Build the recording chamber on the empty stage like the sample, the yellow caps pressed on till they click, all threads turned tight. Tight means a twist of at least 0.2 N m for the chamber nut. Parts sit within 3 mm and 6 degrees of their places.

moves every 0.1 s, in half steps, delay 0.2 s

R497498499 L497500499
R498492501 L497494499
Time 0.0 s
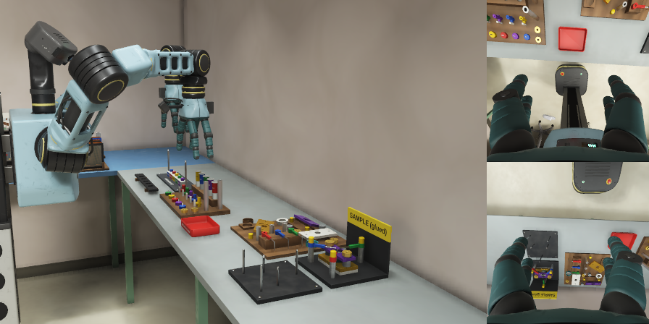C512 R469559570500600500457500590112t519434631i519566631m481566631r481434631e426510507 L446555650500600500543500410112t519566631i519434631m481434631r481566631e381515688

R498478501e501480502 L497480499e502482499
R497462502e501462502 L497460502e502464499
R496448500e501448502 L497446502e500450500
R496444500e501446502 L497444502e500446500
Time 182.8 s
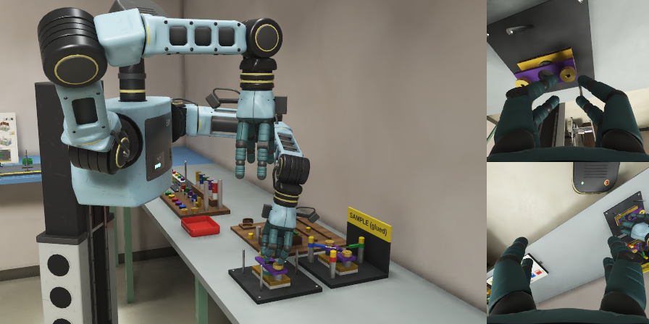C512 R506548472500600500516500599112t519434631i519566631m481566631r481434631e435498443 L519620540480598495522500402027t518522631i519478631m481479631r481521631e516549617

L510500494500354500500
L511500495498354501500
L513502499498354501500
L514508500498352501500e501492497
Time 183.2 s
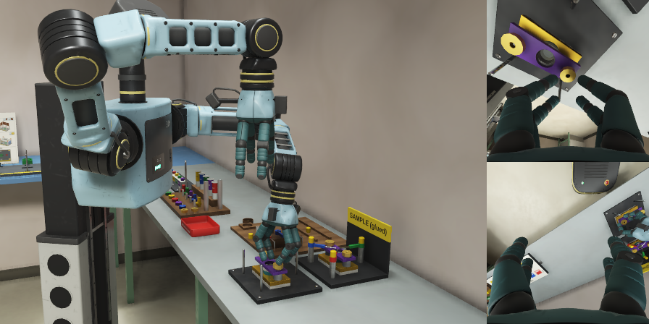C512 R506548472500600500516500599112t519434631i519566631m481566631r481434631e435499443 L521620538491598482588499452027t518522631i519478631m481479631r481521631e516548622

L514514503498352501500e503496482
L515518505498352501500
L513520509498356501500
L509516511500374500500
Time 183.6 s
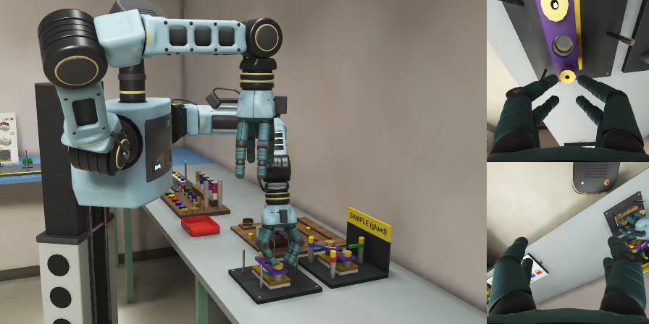C512 R506548472500600500516500599112t519434631i519566631m481566631r481434631e435498443 L524621538507598481594500534027t518522631i519478631m481479631r481521631e516547622

L506510510500398500500
L503504508500436500500
hold
hold
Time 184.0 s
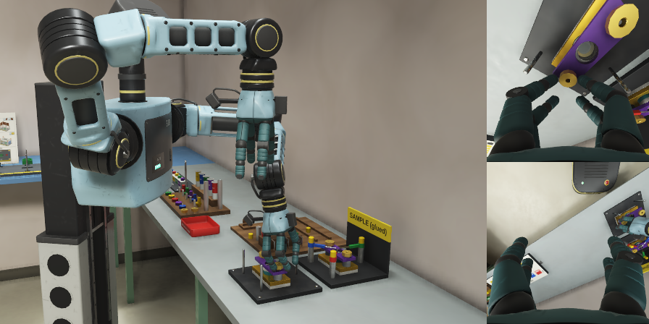C512 R506548472500600500516500599112t519434631i519566631m481566631r481434631e435498443 L526624539518598490546500589027t518522631i519478631m481479631r481521631e516549618

hold
L499498503500498500500
hold
hold
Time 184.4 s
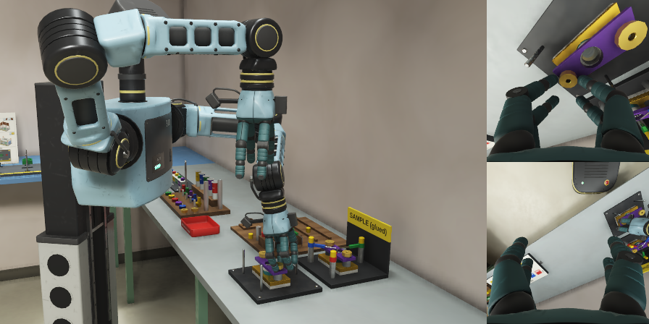C512 R506548472500600500516500599112t519434631i519566631m481566631r481434631e435498443 L527624540519598493533500594027t518522631i519478631m481479631r481521631e516550617

hold
L498500501499502498500t500496500i500505500m500504500r500496500
hold
Lt500496500r500496500
L498500501500510500500t500501500i500499500m500504500r500496500
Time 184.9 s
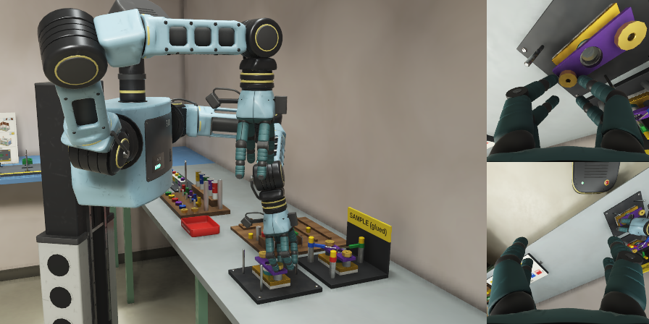C512 R506548472500600500516500599112t519434631i519566631m481566631r481434631e435498443 L527624540520598493532500595026t518521631i519479631m481479631r481521631e516550617

L495500496500550500500t500486494i500522490m500521491r500479491e500490507
L492500491500594500500t500471484i500542473m500539474r500461474
L486498490500628500500t500462475i500551455m500546458r500454457
L485498491500642500500t501464477i500549457m500536466r500464466
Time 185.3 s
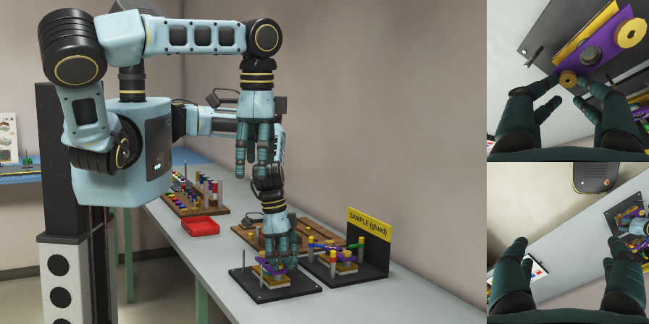C512 R506548472500600500516500599112t519434631i519566631m481566631r481434631e435498443 L527625540519598492540500592021t518519631i519481631m481486630r481514630e516549618

L481498493500646500500i500549457m500536467
L479496497499648498500
L479496501499648498500t499465478m500535468r500465467
L480498506499648498500
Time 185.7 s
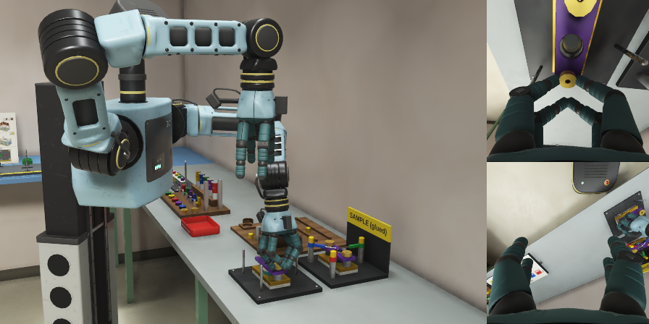C512 R506548472500600500516500599112t519434631i519566631m481566631r481434631e435498443 L524625537508598481592500539018t519517629i519483630m481495626r481504626e516548621

L480498510500648500500
L481498512500648500500e503502479
L485498514500648500500
L487496518499648498500
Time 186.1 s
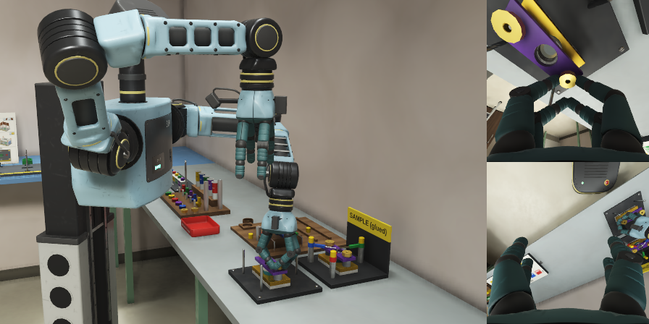C512 R506548472500600500516500599112t519434631i519566631m481566631r481434631e435498443 L521625537491598481590500456018t518517629i519483630m481495626r481504626e516550621

L491496520499648498500
L494496520499648498500
L500498522499648498500
L504498521500648500500
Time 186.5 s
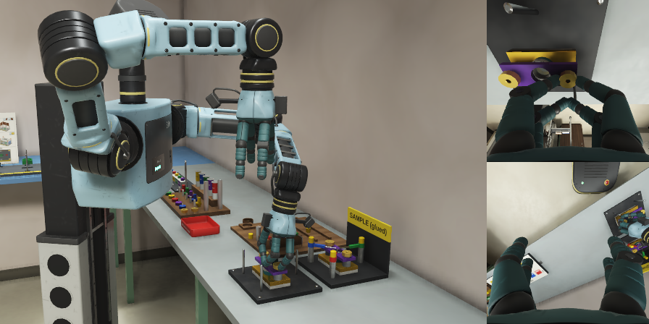C512 R506548472500600500516500599112t519434631i519566631m481566631r481434631e435499444 L518625540480598495527500404018t518517629i519483630m481495626r481504626e516550616

L507496519500648500500i500549458m500535469r500465469
L511496517500646500500e500484471
L513496513499646498500
L515496509499646498500
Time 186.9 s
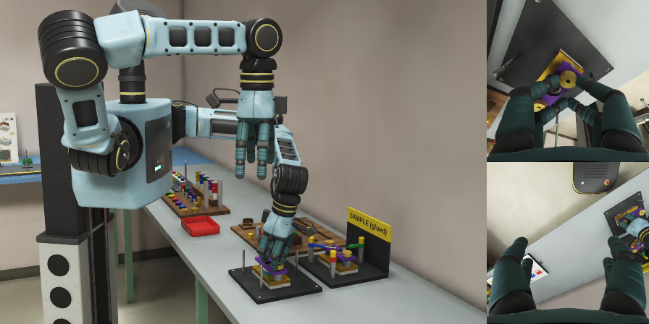C512 R506548472500600500516500599112t519434631i519566631m481566631r481434631e435499444 L519625544483598512445500417018t518517629i519483630m481495626r481504626e517550610

L518498505500648500500t501466479m500534469
L517496501500648500500
L518496498500648500500i500548459m500534470r500466469
L516496495500646500500
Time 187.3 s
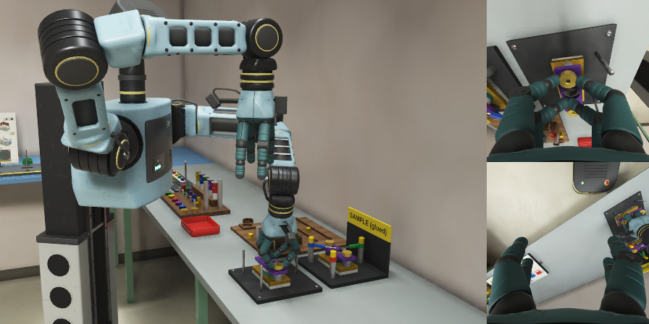C512 R506548472500600500516500599112t519434631i519566631m481566631r481434631e435499444 L522625545498598521401500486018t518517629i519483630m481495626r481504626e517548607

L512496490500646500500
L510496486500644500500
L506496487500626500500
L504496488500602500500
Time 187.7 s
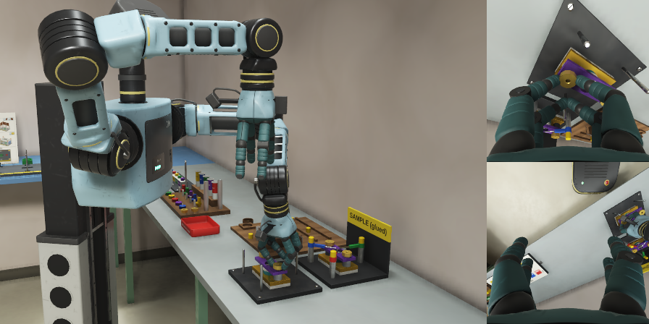C512 R506548472500600500516500599112t519434631i519566631m481566631r481434631e435499443 L525625545514598516424500565018t519517629i519483630m481495626r481504626e517545608

L500496493500564500500
hold
hold
hold
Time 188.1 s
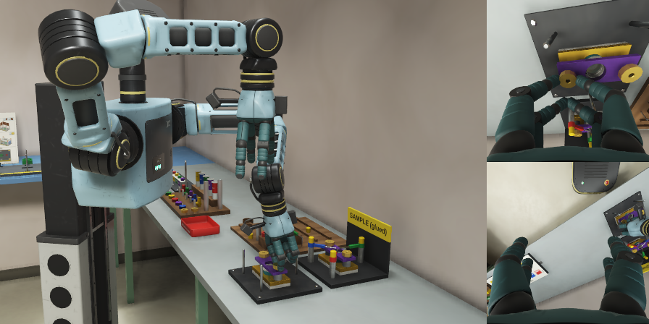C512 R506548472500600500516500599112t519434631i519566631m481566631r481434631e435499443 L527625542521598505477500597018t519517629i519483630m481495626r481504626e517543611

hold
Lt500473486i500540472m500528479r500472478
L497496502500488500500t500490496i500516493m500510494r500489494
L494492506498450501500t500501500i500499500m500499500r500501500e500494488
L490486511498406501500t500503500i500497500m500497500r500503500e500496481
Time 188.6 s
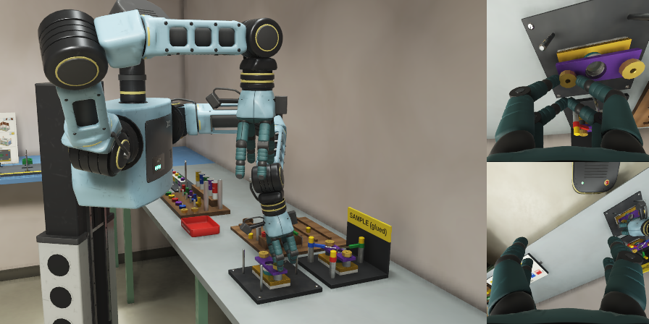C512 R506548472500600500516500599112t519434631i519566631m481566631r481434631e435499443 L527625542521598504482500598018t519517629i519483630m481495626r481505626e517543611

L487478513499374503500e500500474
L486476511501360502500e500506481
L485480510501356502500m500495501r500505501
L484486508500354500500t500500501m500491503r500509503
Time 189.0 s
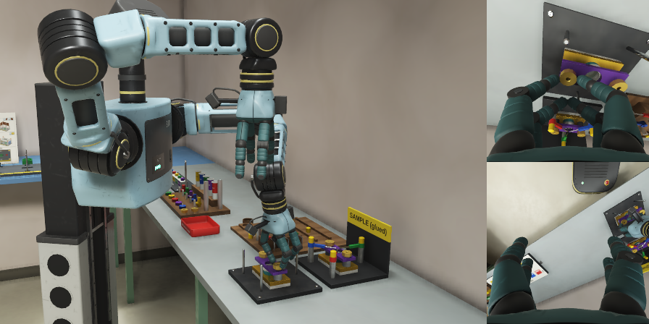C512 R506548472500600500516500599112t519434631i519566631m481566631r481434631e435499443 L525622544516598513435500576024t519520630i519480630m481492626r481508626e517542609

L482490505500354500500i500499501m500490504r500511504
L482494502500354500500t500501501m500491503r500509503
L483498499500354500500m500494502r500507502
L484500498500356500500m500496501
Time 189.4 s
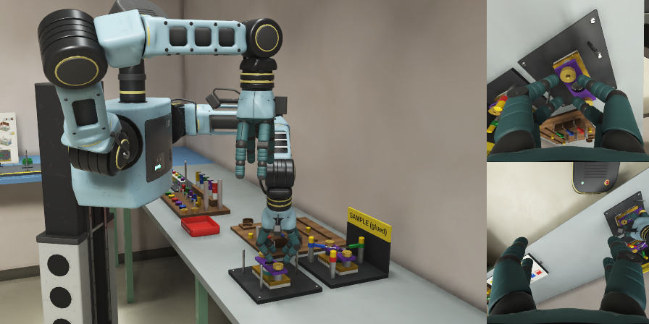C512 R506548472500600500516500599112t519434631i519566631m481566631r481434631e435498443 L523620545501598520400500502025t519520630i519479631m481484629r481516629e517544607

L487500494500356500500m500497501r500503501
L490498492500356500500e500504526
L491498489500354500500
L492498488500354500500
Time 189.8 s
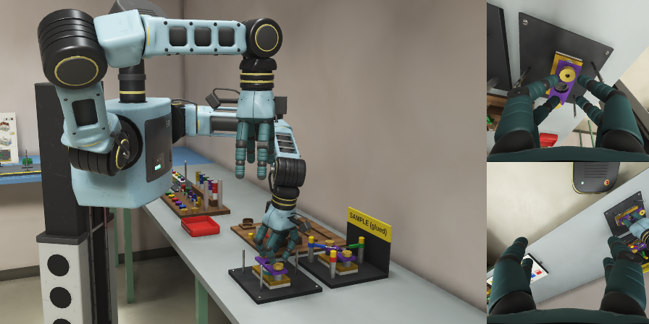C512 R506548472500600500516500599112t519434631i519566631m481566631r481434631e435498443 L520620543485598514431500427026t519521631i519479631m481479631r481521631e517547609

L497498488498354501500
L500500488498354501500
L504498488498354501500
L505500490499356503500
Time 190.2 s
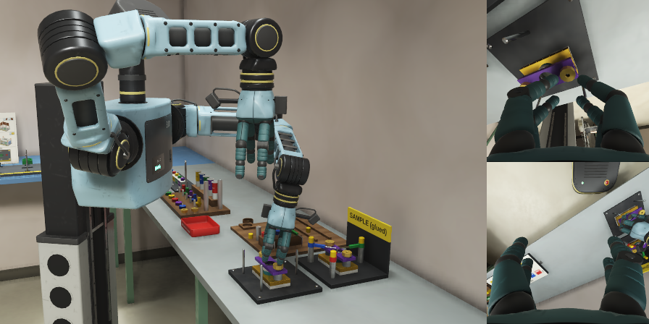C512 R506548472500600500516500599112t519434631i519566631m481566631r481434631e435499443 L519620541480598498508500400026t519521631i519479631m481479631r481521631e517547614

L508498490499356503500
L510500494501356502500e497482521
L510506494500354500500
L514512496500354500500
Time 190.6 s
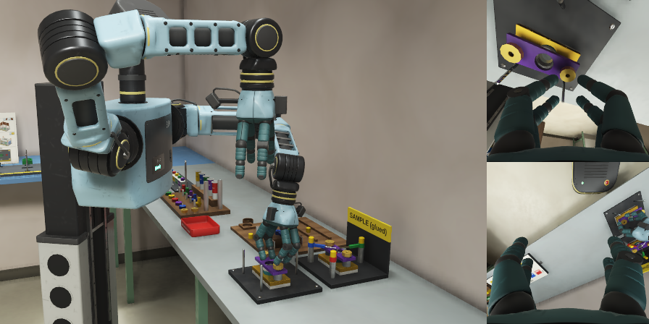C512 R506548472500600500516500599112t519434631i519566631m481566631r481434631e435499443 L520620538488598483579500439026t519521631i519479631m481479631r481521631e516547620

L513520499498354501500
L514522500498358501500
L512518504498376501500
L510510505500400500500
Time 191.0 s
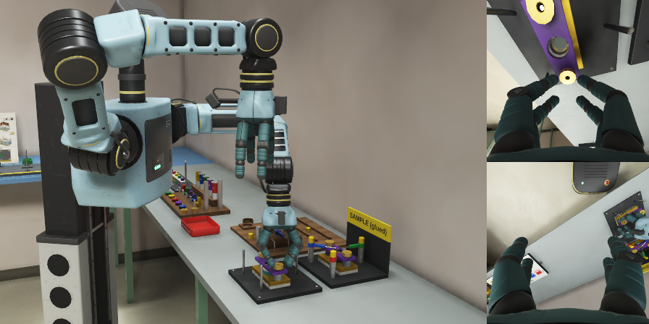C512 R506548472500600500516500599112t519434631i519566631m481566631r481434631e435498443 L523622538504598480598500519026t519521631i519479631m481479631r481521631e516545621

L506504506500436500500
Le502498492
hold
hold
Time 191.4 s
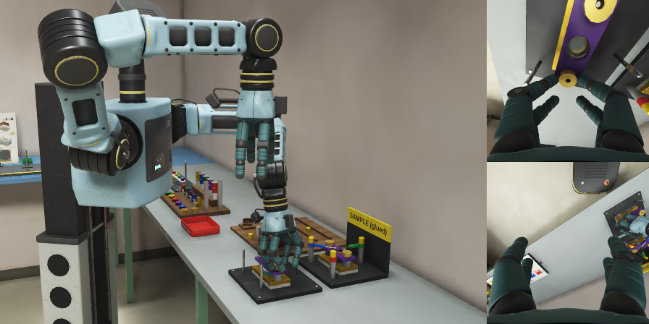C512 R506548472500600500516500599112t519434631i519566631m481566631r481434631e435498443 L525624538514598484575500566026t519521631i519479631m481479631r481521631e516546619

L498500501
hold
Lt500489500i500506499m500511500r500489500
hold
Lt500495500i500506500m500507500r500493500
L496500500500502500500t500503499i500501500m500505500r500495500
